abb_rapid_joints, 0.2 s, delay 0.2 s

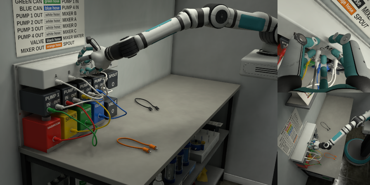R joints -50 72 41 101 -48 28, 763 559 342, 92 -4 -40, -16 -95 -28, 43, tips 0 -28 146, 31 -10 148, 17 23 146, -18 25 147, -29 -9 146. Torso joints 878. Base. Camera -109 1666 641, 45 -84 -29, -88 -48 3
MoveAbsJ [-50.1,72.0,41.0,101.1,-47.8,28.5], vmax, fine, tool0;
g_MoveTo 42.6;
Set_thumb [0.0,-28.3,146.1];
Set_index [31.1,-10.0,147.6];
Set_middle [17.0,23.3,146.4];
Set_ring [-18.3,24.8,147.1];
Set_little [-28.9,-9.0,146.4];
Set_torso [878.3];
Set_base [0.0,0.0,0.0];

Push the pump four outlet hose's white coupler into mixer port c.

MoveAbsJ [-50.2,69.6,44.7,100.2,-46.9,27.6], vmax, fine, tool0;
g_MoveTo 35.9;
Set_thumb [0.0,-25.4,146.9];
Set_index [24.0,-7.6,146.3];
Set_middle [14.0,20.3,146.4];
Set_ring [-14.8,19.9,147.0];
Set_little [-24.6,-8.2,146.5];
Set_base [0.1,0.0,0.0];
